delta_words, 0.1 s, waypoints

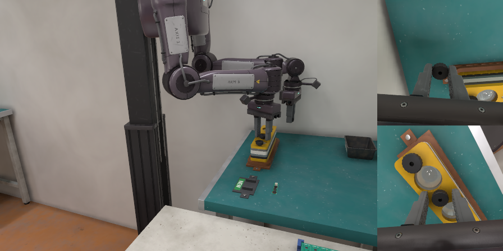R 247 358 950, 0 100 0, -59 0 81, 36. L 395 349 1098, 0 100 0, -56 0 -83, 24. Base. Camera 446, -2 31 95, 100 5 0

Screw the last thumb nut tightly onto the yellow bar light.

R right 0 ccw 16 close 21 L near 1 cw 1 close 9 B500500500
